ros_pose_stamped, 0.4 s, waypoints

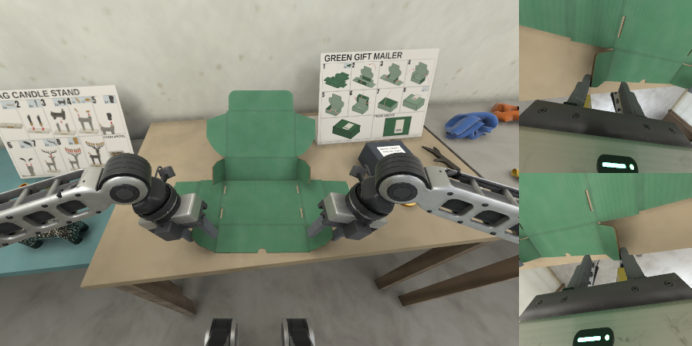R 307 -147 60, 0 31 -95, 0 -95 -31, 51. L 305 133 60, 0 -32 -95, 0 -95 32, 51. Base. Head 0 49. Camera 118 0 484, 66 0 -75, 0 -100 0
right_pose: {position: {x: 0.3072, y: -0.1466, z: 0.0601}, orientation: {x: -0.987, y: -0.001, z: -0.002, w: 0.158}}
right_gripper: {position: 0.0506}
left_pose: {position: {x: 0.3051, y: 0.1333, z: 0.0601}, orientation: {x: 0.987, y: 0.002, z: 0.000, w: 0.160}}
left_gripper: {position: 0.0506}
base: {forward: 0.0000, left: 0.0000, turn_left: 0.000}
head: {pan: 0.000, tilt: 0.851}

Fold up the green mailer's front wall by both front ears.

right_pose: {position: {x: 0.3063, y: -0.1327, z: 0.0481}, orientation: {x: -0.992, y: -0.005, z: -0.001, w: 0.129}}
right_gripper: {position: 0.0104}
left_pose: {position: {x: 0.3039, y: 0.1197, z: 0.0488}, orientation: {x: 0.992, y: 0.002, z: 0.001, w: 0.128}}
left_gripper: {position: 0.0105}
base: {forward: 0.0001, left: 0.0000, turn_left: 0.000}
